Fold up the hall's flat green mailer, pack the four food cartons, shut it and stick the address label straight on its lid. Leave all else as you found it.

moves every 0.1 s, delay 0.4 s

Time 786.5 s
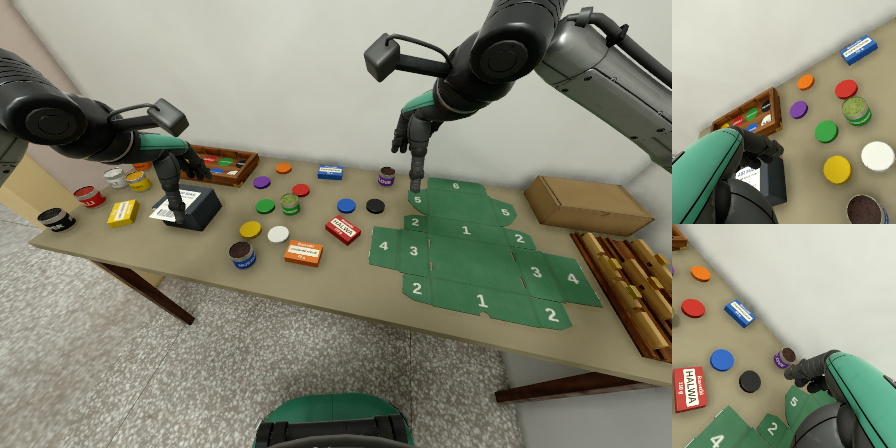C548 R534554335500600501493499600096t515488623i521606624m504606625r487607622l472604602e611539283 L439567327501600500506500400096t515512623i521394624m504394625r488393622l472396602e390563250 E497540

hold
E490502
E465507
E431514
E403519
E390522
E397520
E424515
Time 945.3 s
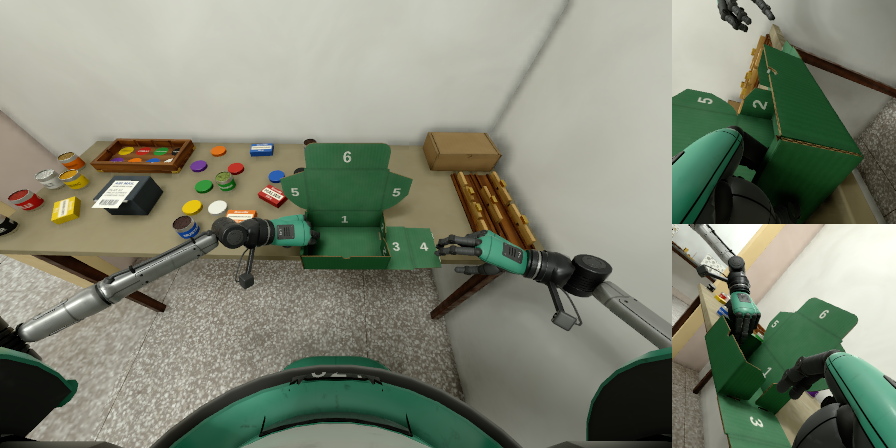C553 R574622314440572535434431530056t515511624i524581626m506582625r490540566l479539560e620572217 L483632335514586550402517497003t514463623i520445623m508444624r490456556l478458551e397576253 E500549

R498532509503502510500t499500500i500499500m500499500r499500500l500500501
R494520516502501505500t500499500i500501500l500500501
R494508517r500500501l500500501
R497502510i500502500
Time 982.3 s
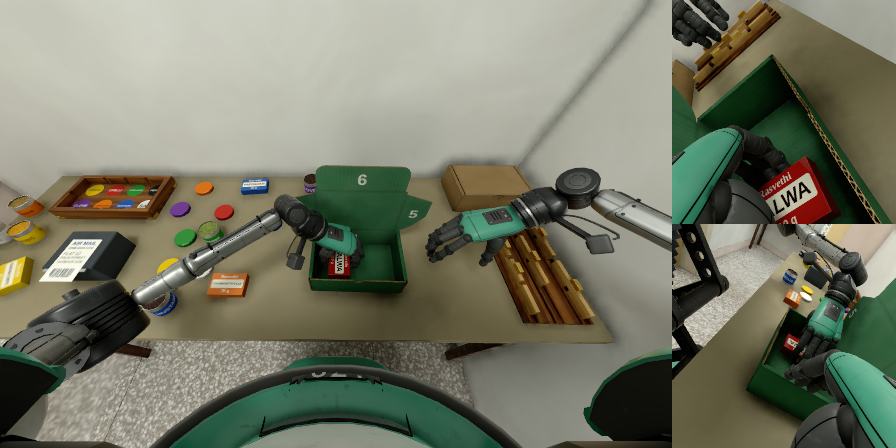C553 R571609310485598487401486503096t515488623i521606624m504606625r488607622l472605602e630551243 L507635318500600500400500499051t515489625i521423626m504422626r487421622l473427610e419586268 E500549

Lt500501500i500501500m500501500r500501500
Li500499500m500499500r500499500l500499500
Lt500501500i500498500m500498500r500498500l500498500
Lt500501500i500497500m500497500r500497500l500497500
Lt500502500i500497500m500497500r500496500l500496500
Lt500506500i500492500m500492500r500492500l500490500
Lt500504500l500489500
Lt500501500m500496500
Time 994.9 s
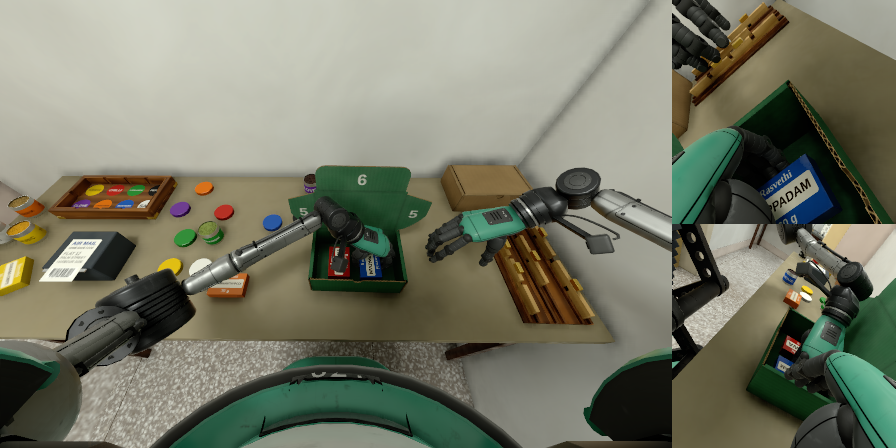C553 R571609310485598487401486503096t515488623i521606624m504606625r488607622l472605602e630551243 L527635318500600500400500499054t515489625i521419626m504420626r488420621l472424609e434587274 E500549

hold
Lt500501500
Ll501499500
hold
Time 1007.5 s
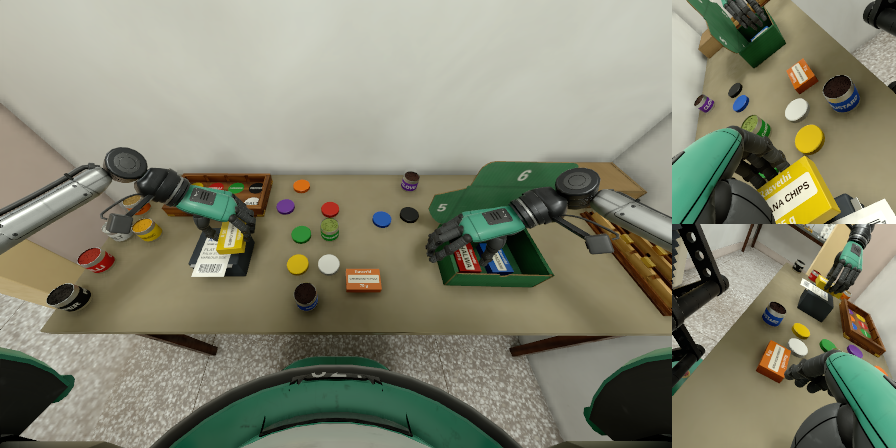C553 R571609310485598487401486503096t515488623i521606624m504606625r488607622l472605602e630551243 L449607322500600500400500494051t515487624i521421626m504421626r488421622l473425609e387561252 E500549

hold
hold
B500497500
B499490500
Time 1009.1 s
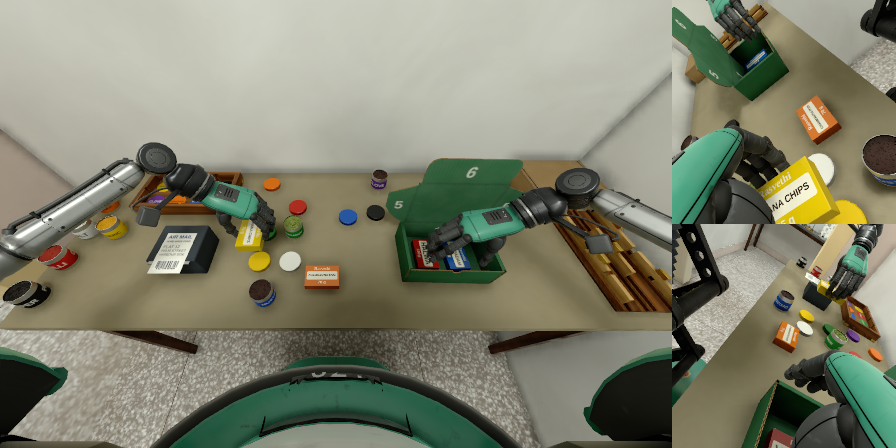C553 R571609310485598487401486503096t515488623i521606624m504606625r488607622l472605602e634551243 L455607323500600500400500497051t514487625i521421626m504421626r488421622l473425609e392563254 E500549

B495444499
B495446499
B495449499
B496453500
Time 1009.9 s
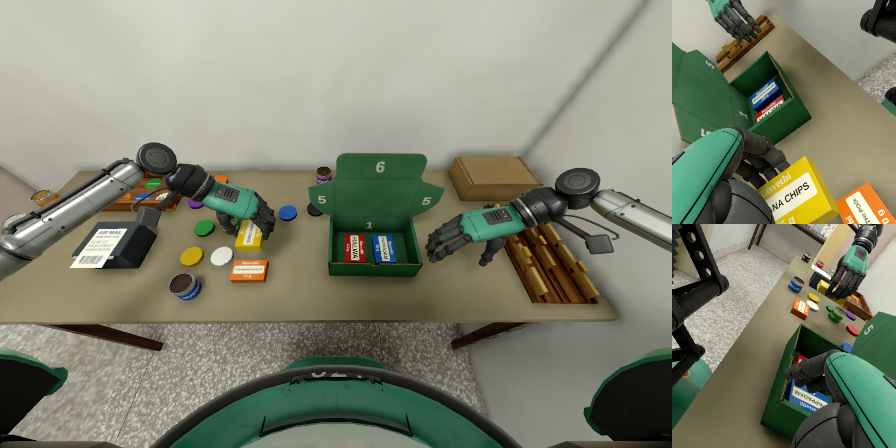C553 R571609311485598487401485503096t515488623i521606624m504606625r488607622l472605602e630551243 L454607323500600500400500497051t514487625i521421626m504421626r488421622l473425609e388563254 E500549

Lt501488499i499507499 B498481500
B499488500
hold
hold
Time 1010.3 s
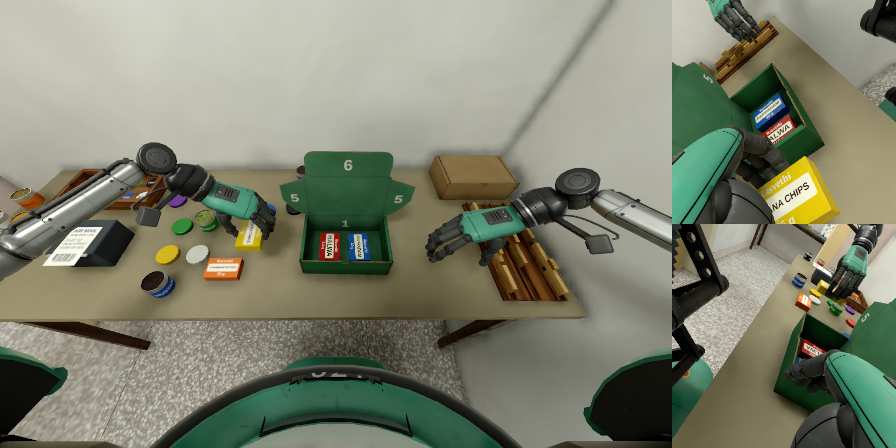C553 R571609310485598487401485503096t515488623i521606624m504606625r488607622l472605602e631551243 L454607323500600500400500497051t514487625i521421626m504421626r488421622l473425609e389563254 E500549

hold
L517501503
L538503507
L547503509
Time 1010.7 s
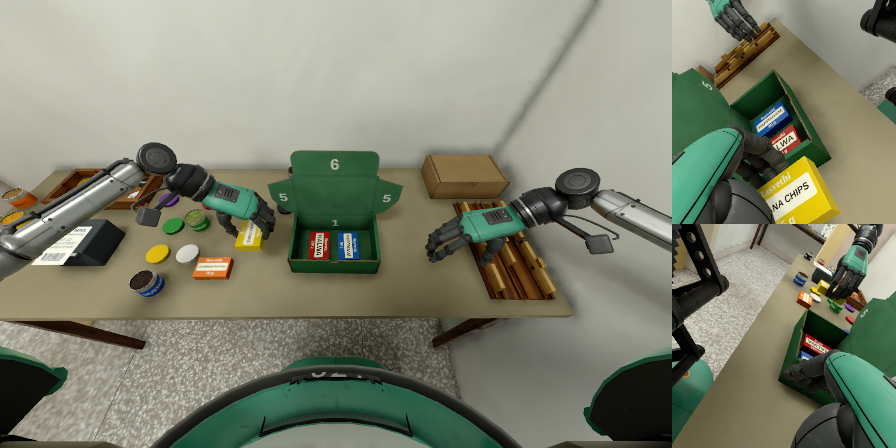C553 R571609311485598487401485503096t515488623i521606624m504606625r488607622l472605602e630551243 L454607323500600500400500497051t515487625i521421626m504421626r488421622l473425609e388563254 E500549

L546503509500501500500
L544503508
L543504508
L543504508
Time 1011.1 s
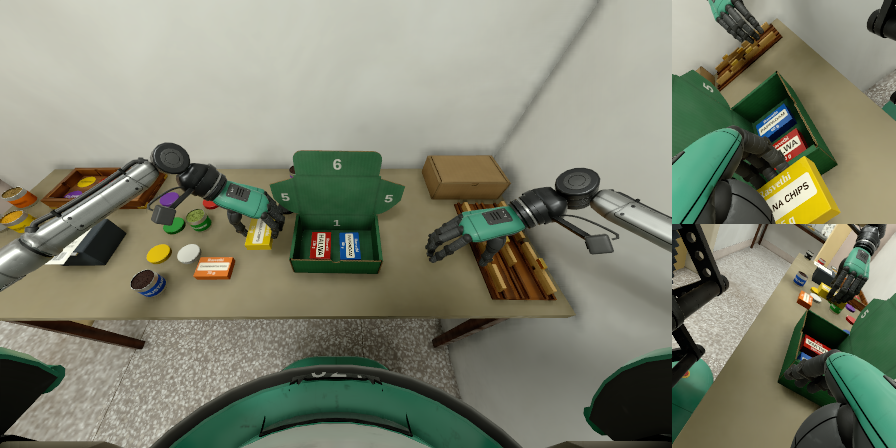C553 R571609311485598487401486503096t515488623i521606624m504606625r488607622l472605602e630551243 L464608325500600500400500497051t515487625i521421626m504421626r488421622l473425609e395568261 E500549

L541503507
L526501504
L509500501
L500499500
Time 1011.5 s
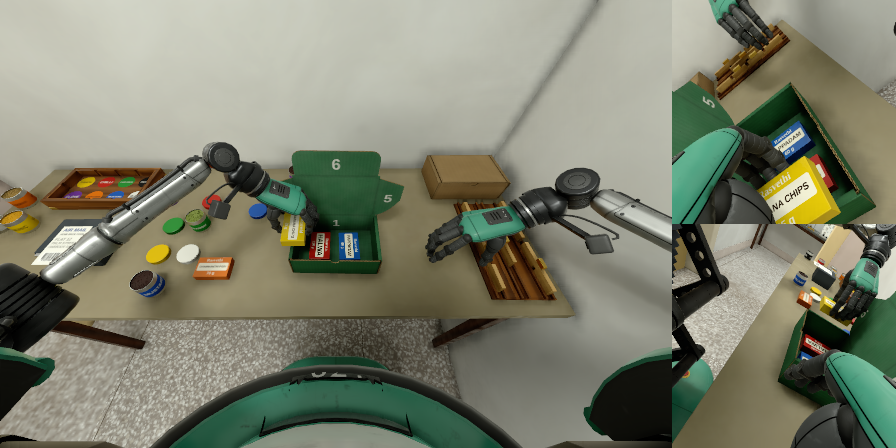C553 R571609310485598487401486503096t515488623i521606624m504606625r488607622l472605602e631551243 L483610329500600499400500498051t515487625i521421626m504421626r488421622l473425609e407574271 E500549

hold
L499502500
L501513500501501500500
L501524500
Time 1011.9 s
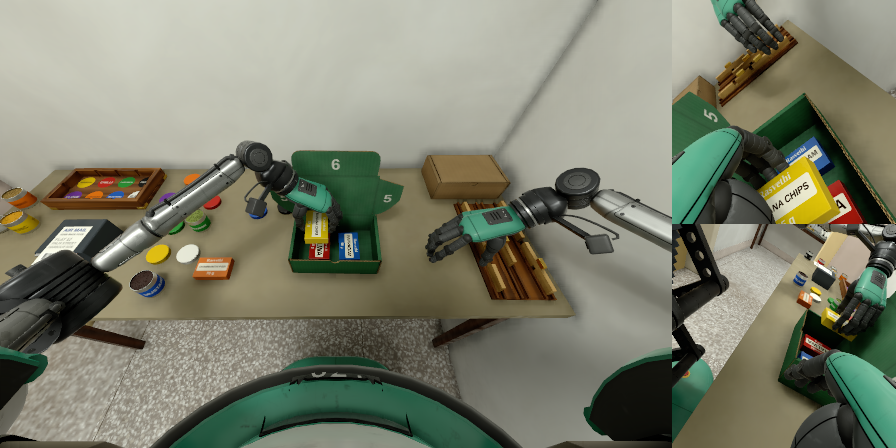C553 R571609310485598487401485503096t515488623i521606624m504606625r488607622l472605602e630551243 L492611331500600499400500498051t515487625i521421626m504421626r488421622l473425609e411575274 E500549

L500528499
L500526499
L500523500
L500519500
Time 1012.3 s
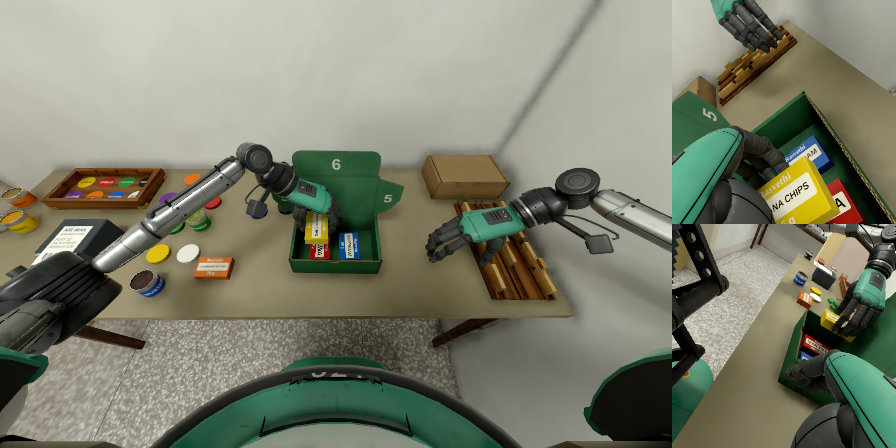C553 R571609310485598487401486503096t515488623i521606624m504606625r488607622l472605602e630551243 L492614331500600500400500499051t515487625i521421626m504421626r488421622l473425609e412576273 E500549

L500516500
L500513499
L500508500
L500502500
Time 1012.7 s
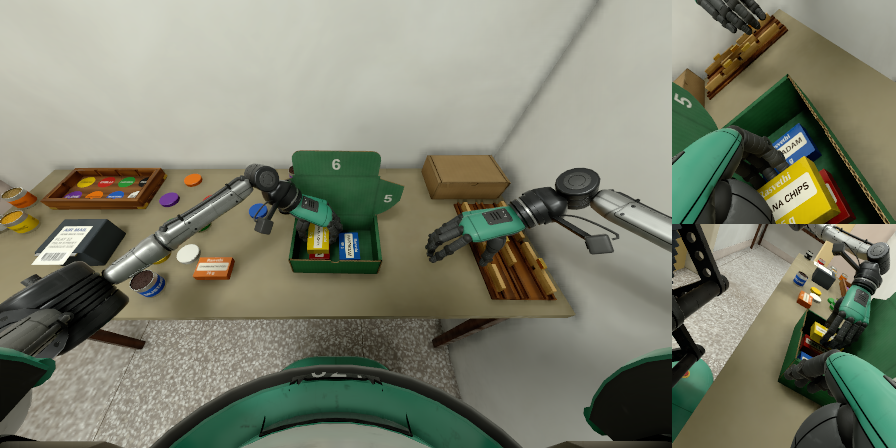C553 R571609310485598487401486503096t515488623i521606624m504606625r488607622l472605602e630551243 L492625331500600500400500499051t515487625i521421626m504421626r488421622l473425609e413579271 E500549

hold
hold
Lt500491499i500505499m500503499
Lt500497500i500502500m500501500
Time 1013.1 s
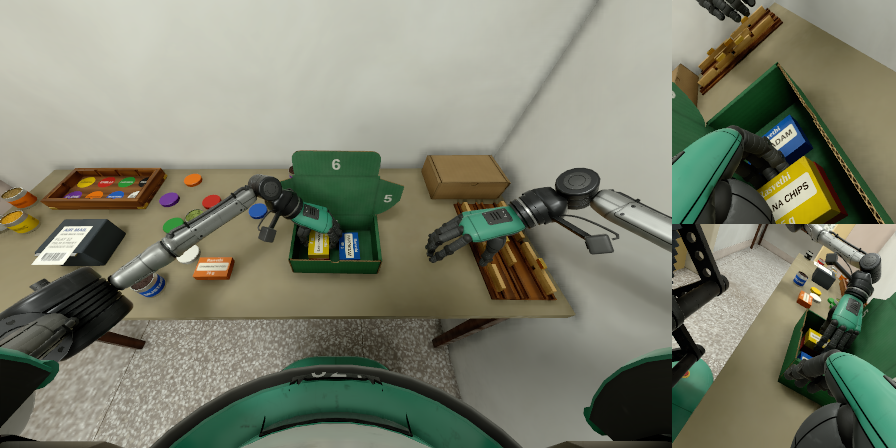C553 R571609311485598487401486503096t515488623i521606624m504606625r488607622l472605602e630551243 L493630331500600501400500499051t515487625i521422626m504421625r488421622l473425609e414580271 E500549

Lt500501500i500499500m500499500r500499500l500499500
Lt500501500i500499500m500498500r500498500l500498500
Lt500502500i500498500m500498500r500497500l500497500
Lt500502500i500498500m500497500r500497500l500497500
Lt500505500i500494500m500494500r500494500l500493500
Li500493500m500494500r500494500l501491500
Lt500503500i500495500r500495500
Ll500496500
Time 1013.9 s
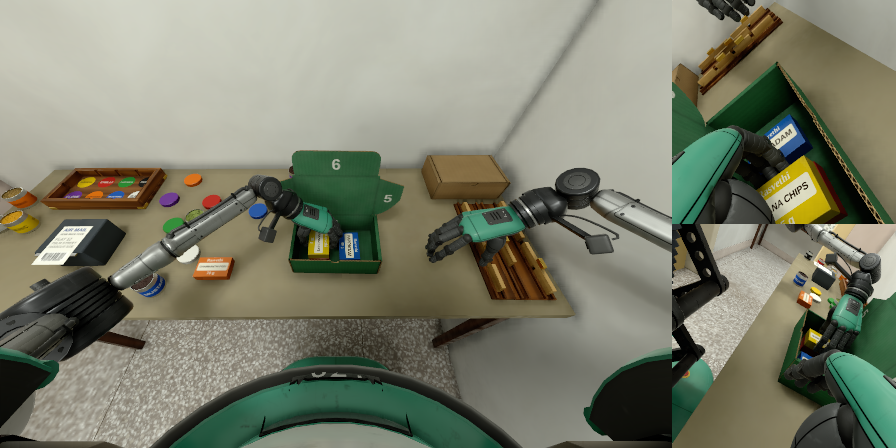C553 R571609310485598487401485503096t515488623i521606624m504606625r488607622l472605602e630551243 L493630331500600501400500499057t515490625i521419625m503419625r487418622l473422609e414580271 E500549

Lm501499500
Ll499498500
L500496500t500499500l500498500
L500477500
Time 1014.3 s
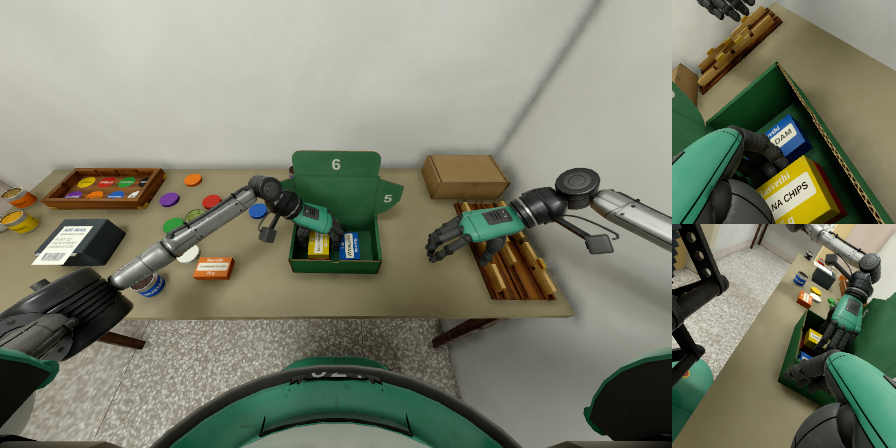C553 R571609310485598487401486503096t515488623i521606624m504606625r488607622l472605602e630551243 L493630331500600501400500499067t515494625i521413626m504413625r487412622l473412609e414580271 E500549

L498458500
L493458499500496500500e486485503
L487469497500491500500
L479483495500486499500
L474494494499483499500
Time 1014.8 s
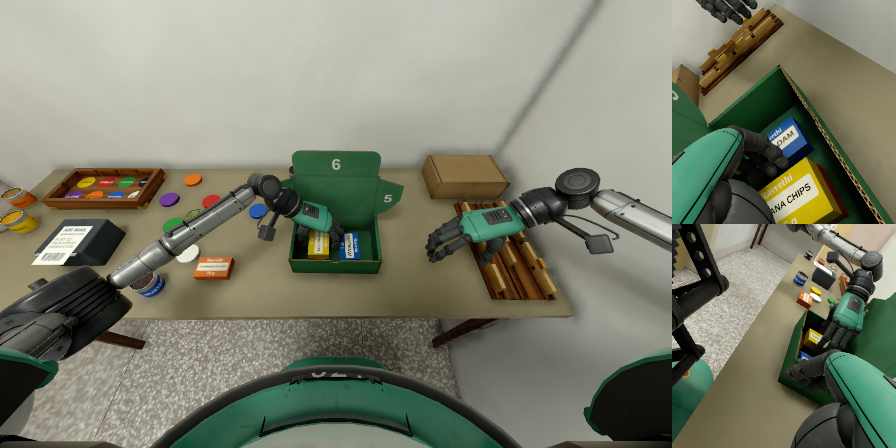C553 R571609310485598487401486503096t515488623i521606624m504606625r488607622l472605602e630551243 L492623331500600501400500499066t515494625i521413626m504413625r487412622l473412609e412578272 E500549

L471499494499482500500
L470500494500481500500
L470500494500481500500
L470500494500481500500
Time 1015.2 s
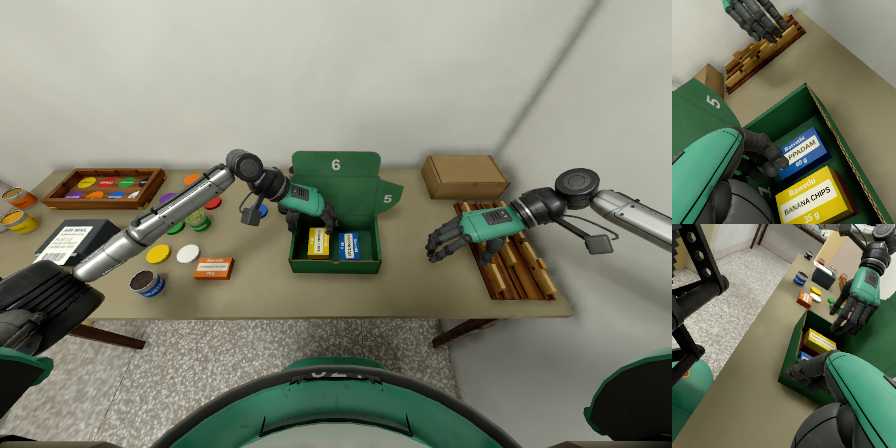C553 R571609311485598487401485503096t515488623i521606624m504606625r488607622l472605602e630552243 L486612329501600501401501484066t515494625i521413626m504412625r487412622l473412610e403574266 E500549

L470500494500481500500
L470500494500481500500
L471500494500481500500
L470500494500480501500
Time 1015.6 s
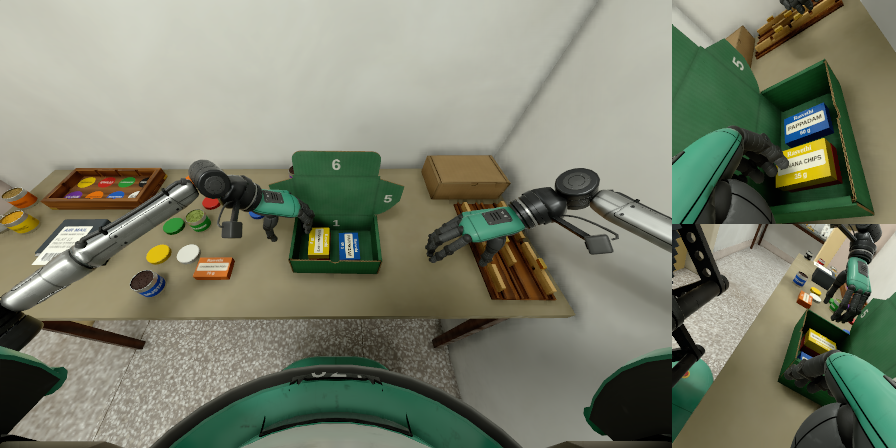C553 R571609311485598487401485503096t515488623i521606624m504606625r488607622l472605602e630551243 L471612326501600501411501454066t515494625i521413626m504412625r487412622l473412610e392569255 E500549

L470500494500480501500
L470500494500481500500
L470500493500481500500
L470499494500481500500
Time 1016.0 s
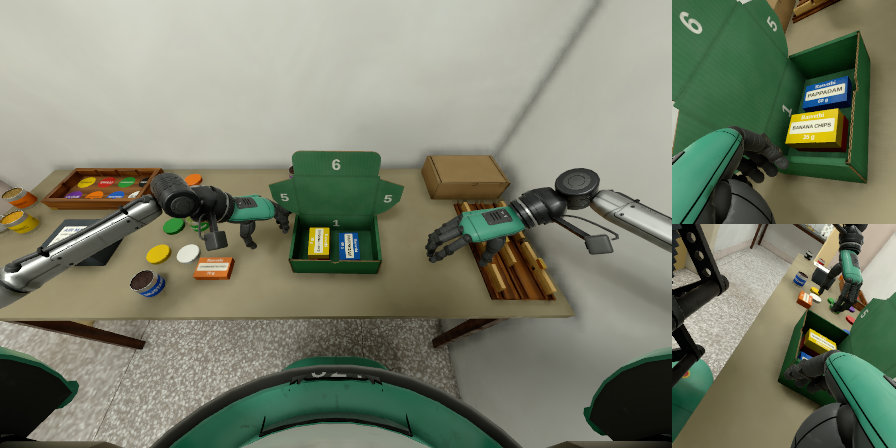C553 R571609311485598487401485503096t515488623i521606624m504606625r488607622l472605602e630551243 L460612324500600501426501433066t515494625i521413626m504412625r487412622l473412610e384560245 E500549

L471499494500481500500
L471500494500481500500
L471500494500480500500
L470499494500480500500
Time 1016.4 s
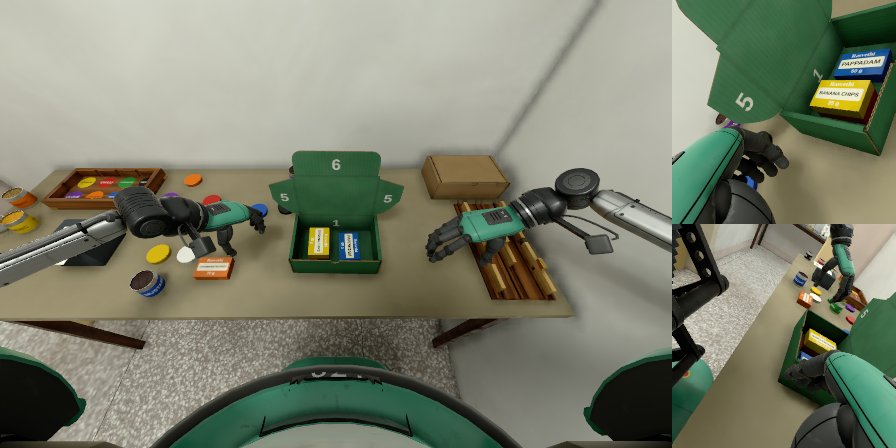C553 R571609311485598487401485503096t515488623i521606624m504606625r488607622l472605602e630551243 L448612321500600501448501414066t515494625i521413626m504412625r487412622l473412610e379547237 E500549

L470499494500481500500
L471501494500481500500
L476510494500484500500
L482518496500488500500
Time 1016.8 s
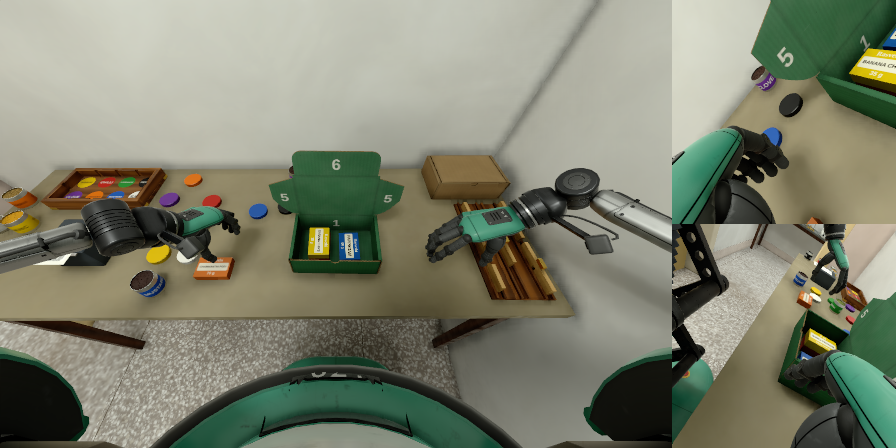C553 R571609311485598487401485503096t515488623i521606624m504606625r488607622l472605602e630551243 L435612318500600501475501403066t515494625i521413626m504412625r487412622l473412610e377530234 E500549

L490514498499493500500
hold
L500500500
hold
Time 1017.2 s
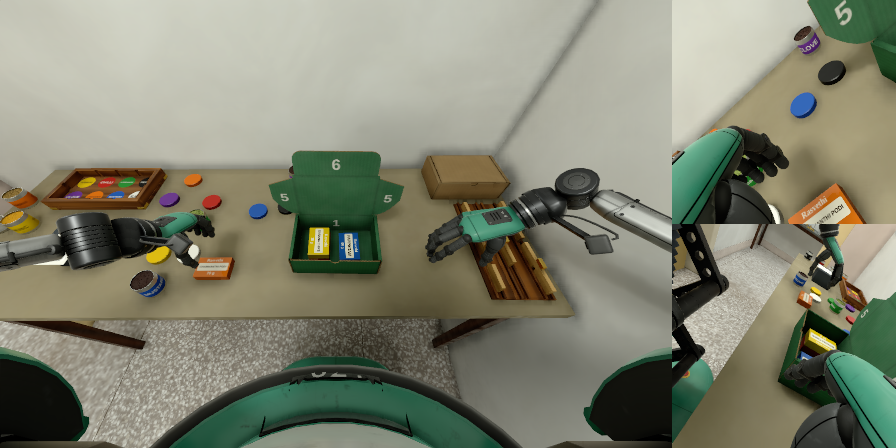C553 R571609311485598487401485503096t515488623i521606624m504606625r488607622l472605602e630551243 L423616315500600501501501400066t515494625i521413626m504412625r487412622l473412610e377524233 E500549

hold
hold
hold
hold
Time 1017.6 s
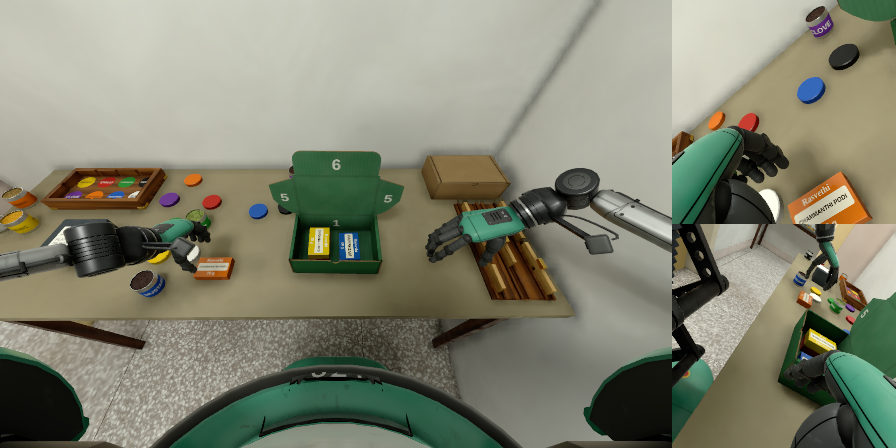C553 R571609311485598487401486503096t515488623i521606624m504606625r488607622l472605602e630551243 L422618315500600500504500400066t515494625i521413626m504412625r487412622l473412610e377525233 E500549

hold
L503510499t500505500i500495500m500495500r500495500l499494498
L505522499500501500500
L505526499
L503524499
L502521499
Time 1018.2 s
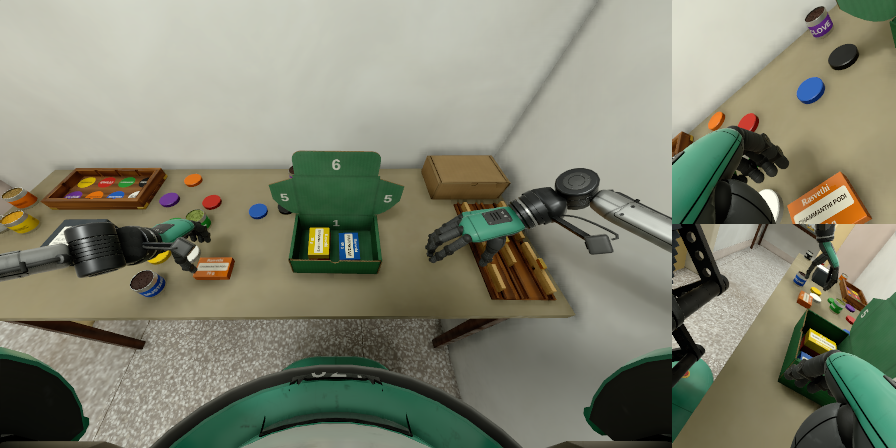C553 R571609311485598487401485503096t515488623i521606624m504606625r488607622l472605602e630551243 L423620315500600500503500400071t515496625i521410626m504410625r487409622l472409609e377527233 E500549

L501519499
L500518499
L500517499
L500511500
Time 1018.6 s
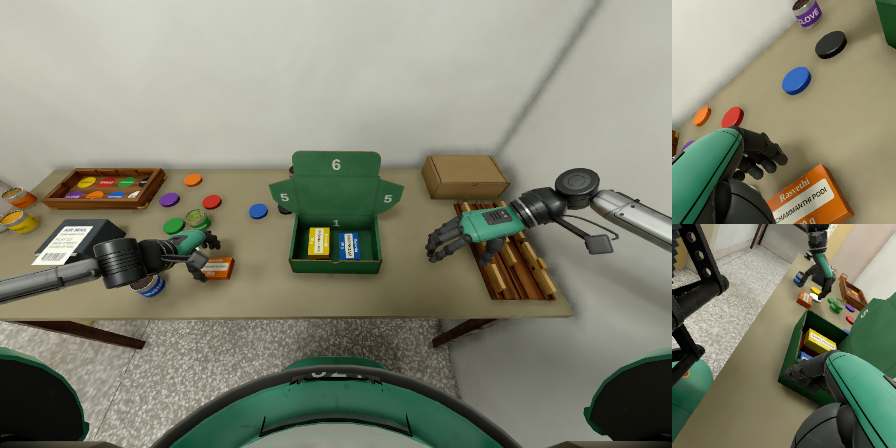C553 R571609311485598487401486503096t515488623i521606624m504606625r488607622l472605602e630551243 L424629315500600500503500400076t515499625i521408626m504408625r487407622l472406608e377538234 E500549

hold
hold
hold
Lt500495500i500505500m500505500r500505500l501505502
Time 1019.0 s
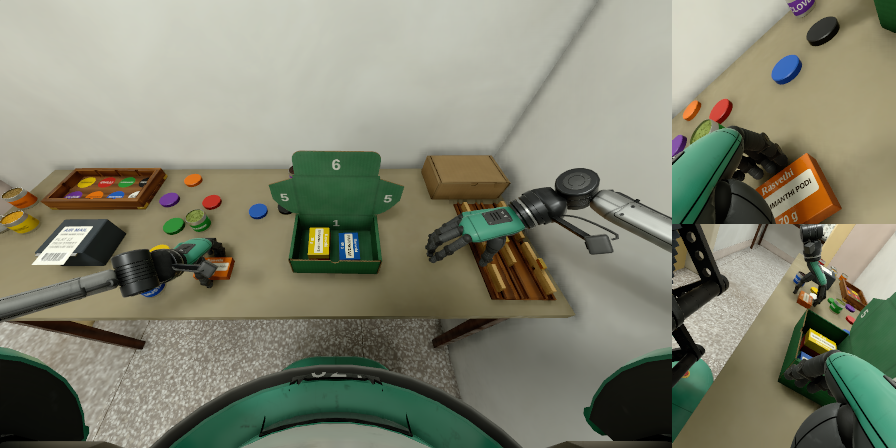C553 R571609311485598487401486503096t515488623i521606624m504606625r488607622l472605602e630551243 L424636314500600500503500400076t515499625i521408626m504408625r487407622l472406607e378544234 E500549

Lt500490500i500510500m500511500r500511500l501511502
Lt500489500i500511500m500512500r500512500l500512501
Lt500489500i500511500m500512500r500512500l500511500
Lt500490500i500505500m500505500r500505500l500503499
Lt500502500i500500499m500501500r500505500l500503500
Lt500497499i500501499r500501500l500502500
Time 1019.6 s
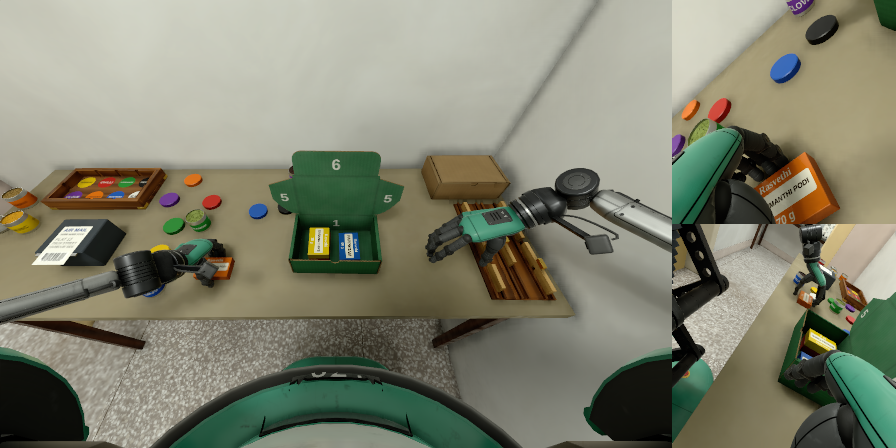C553 R571609311485598487401486503096t515488623i521606624m504606625r488607622l472605602e630551243 L424636314500600500503500400059t515490625i521417626m504417626r487417622l473417610e378544234 E500549

Lt500492499i500504500m500502499
Lt500488499i500506500m500503499r500502499
hold
Lt500488499i500507499m500505499l500502500
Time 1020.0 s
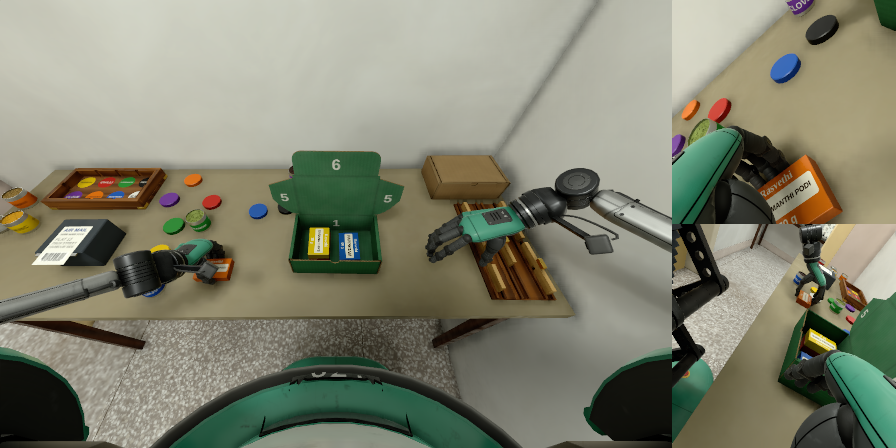C553 R571609311485598487401486503096t515488623i521606624m504606625r488607622l472605602e630551243 L424636314500600500503500400054t515489624i521420625m504420626r487422622l473423609e378544234 E500549

hold
Ll500502500
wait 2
L500476500
L500454500
L504448501500502500500
L510456501500505500500
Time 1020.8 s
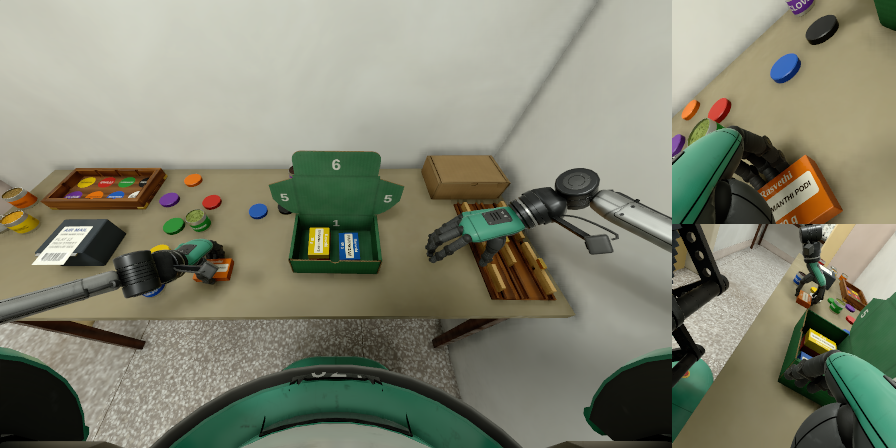C553 R571609311485598487401486503096t515488623i521606624m504606625r488607622l472605602e630551243 L424636314500600500503500400051t515488624i521422625m504422625r487422621l472425609e378544234 E500549

L517468503500509500500
L525480504500513500500
L532490506500516500500
L536497506500518500500
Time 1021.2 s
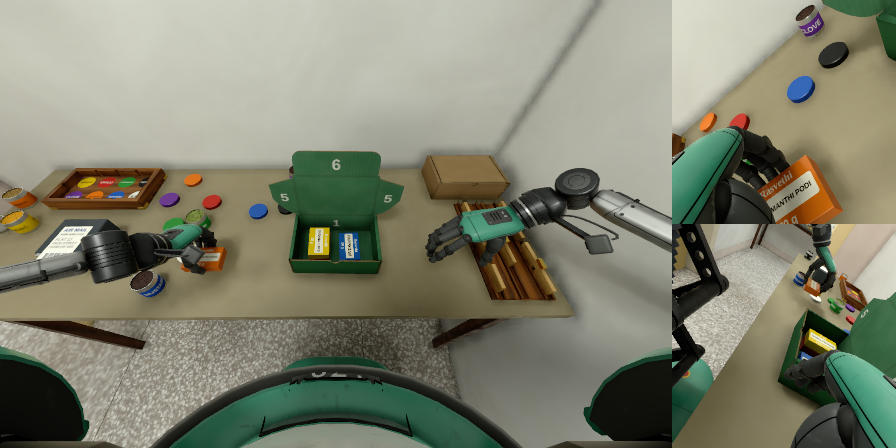C553 R571609311485598487401486503096t515488623i521606624m504606625r488607622l472605602e630552243 L426617315499600500499500400051t515488624i521422625m504422625r487422621l472425609e377527234 E500549

L537499506500519499500
L537499507500520500500
L537499507500520500500
L538500506500519500500
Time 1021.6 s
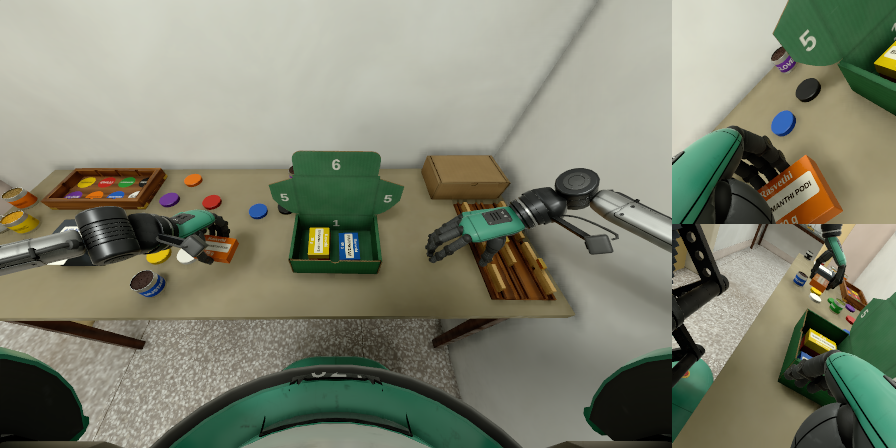C553 R571609311485598487401486503096t515488623i521606624m504606625r488607622l472605602e630551243 L439612317499600500477500403051t515488624i521422625m504422625r487422621l472425609e377536235 E500549

L538499506500519500500e516534521
L539498506500520500500
L538498507500520500500
L538499506500519500500
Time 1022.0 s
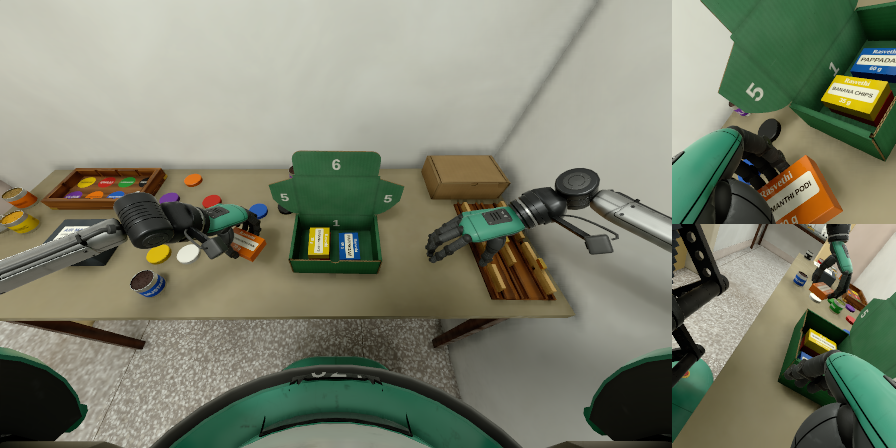C553 R571609311485598487401486503096t515488623i521606624m504606625r488607622l472605602e630551243 L457612320500600500447500415051t515488624i521422625m504422625r487422621l472425609e382556240 E500549

L538499506500519499500
L537499506500519499500
L537499506501519500500
L537499506501519500500
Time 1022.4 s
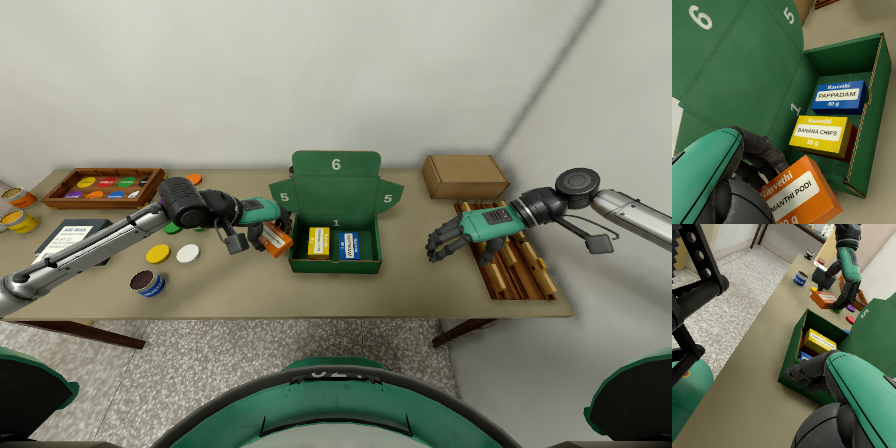C553 R571609310485598487401486503096t515488623i521606624m504606625r488607622l472605602e630551243 L471611323499600500427500431051t515488624i521422625m504422625r487422621l472425609e390568251 E500549

L538498506500519500500
L538498506500519500500
L538498506500519500500
L537499506500519500500
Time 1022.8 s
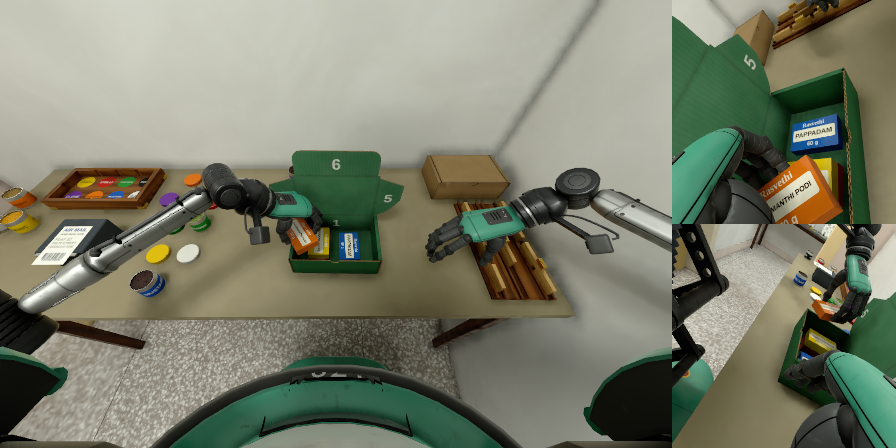C553 R571609310485598487401486503096t515488623i521606624m504606625r488607622l472605602e630551243 L487611326500600501411500455051t515488624i521422625m504422625r487422621l472425609e401575263 E500549

L537499506500519499500
L535498506500518499500
L522498503500512500500
hold
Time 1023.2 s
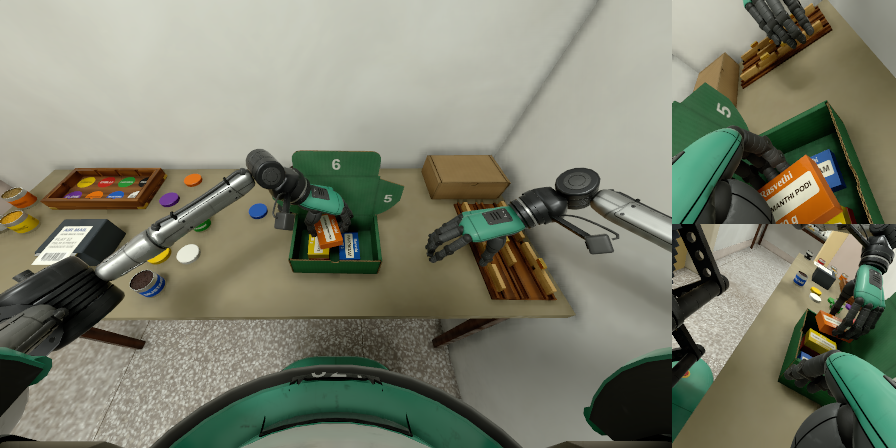C553 R571609310485598487401486503096t515488623i521606624m504606625r488607622l472605602e630551243 L503611329500600500402500482051t515488624i521422625m504422625r487422621l472425609e415577276 E500549

Lt499488499
hold
hold
hold
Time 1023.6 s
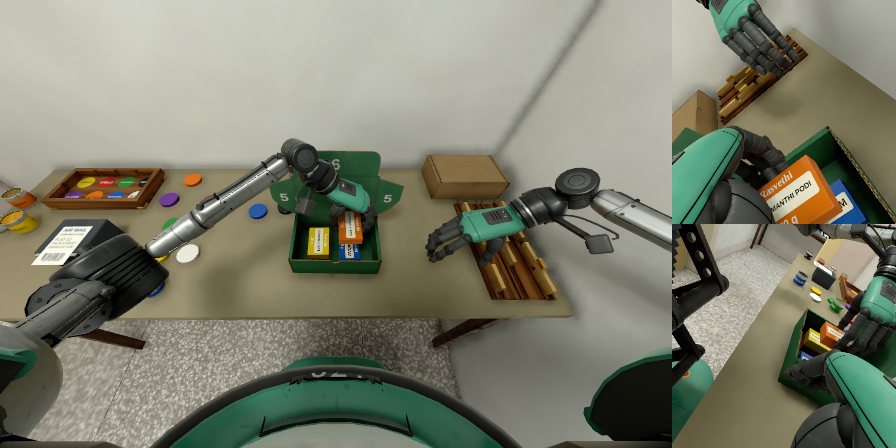C553 R571609310485598487401485503096t515488623i521606624m504606625r488607622l472605602e630551243 L513610331500600500400500500051t515488624i521422625m504422625r487422621l472425609e425576282 E500549

L500513501
L500526500
L499531499
L499527500
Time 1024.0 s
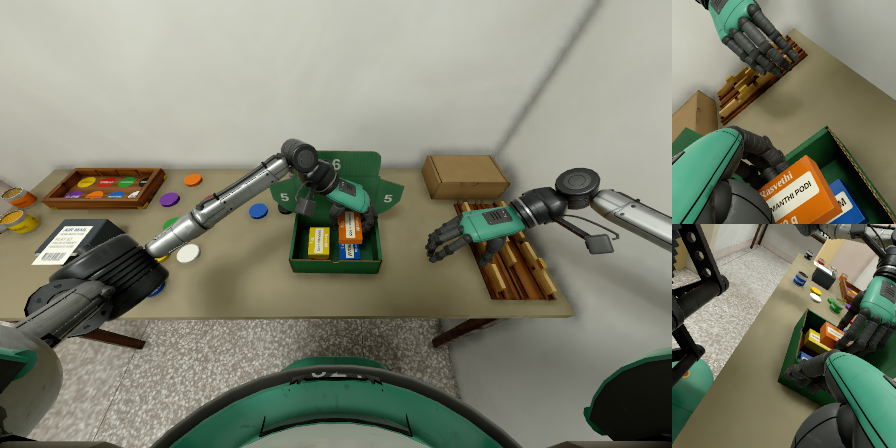C553 R571609310485598487401485503096t515488623i521606624m504606625r488607622l472605602e630551243 L513611331500600500400500500051t515488624i521422625m504422625r487422621l472425609e425576282 E500549

L500523500
L500519500
L500515500
L499512500
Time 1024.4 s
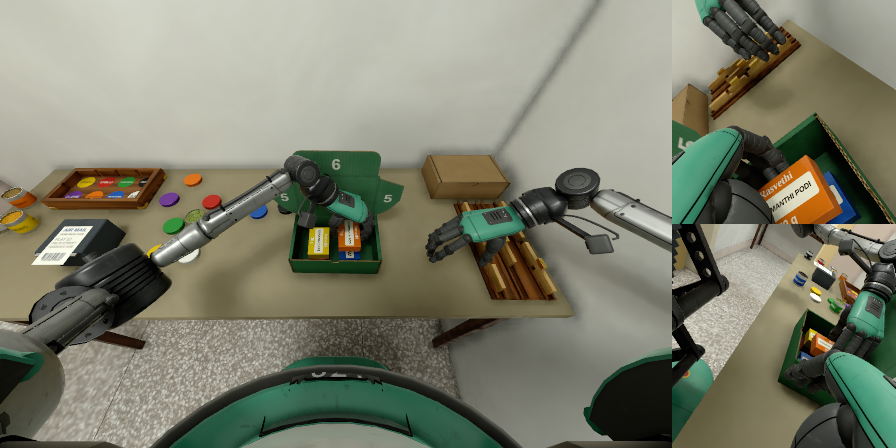C553 R571609310485598487401486503096t515488623i521606624m504606625r488607622l472605602e630551243 L513622331500600500400500500051t515488624i521422625m504422625r487422621l472425609e426580279 E500549

L500507499
hold
L500500500
hold
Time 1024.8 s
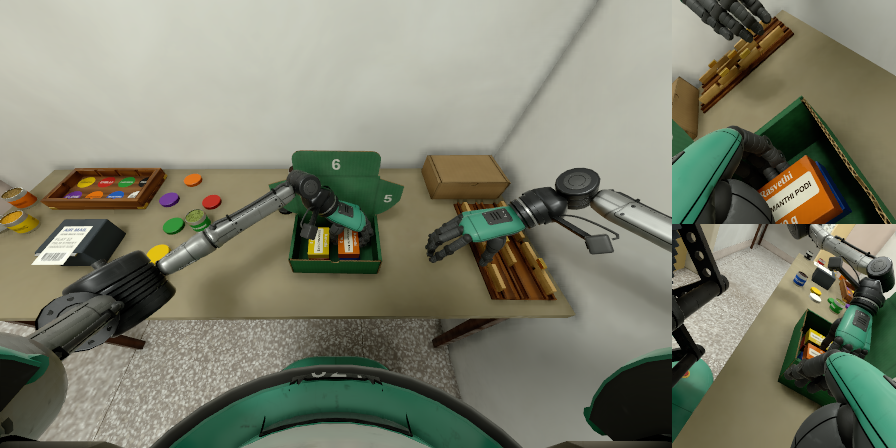C553 R571609310485598487401486503096t515488623i521606624m504606625r488607622l472605602e630551243 L513629331500600500400500500051t515488624i521422625m504422625r487422621l472425609e427581278 E500549

Rt500507501i500497501m500497500r500497500l500498501 Lt500491499i500505500m500502500r501501500
R501500500t500513501i500492501m500491500r500492500l500494503 Lt500497500i500502500m500501500r500501500
R503500499t500516501i500489501m500488500r500488500l500492504 Lt500501500i500499500m500499500r500499500l500499500
Rt500513500i500488500m500488500r500488500 Lt500501500i500499500m500499500r500499500l500498500
R501500500t500513500i500489500m500488500r500488500l500496502 L499497500t500502500i500498500m500498500r500498500l500497500
Rt500514500i500489500m500488500r500488500l500493503 L499478500500499500500t500502500i500497500m500497500r500497500l500497500
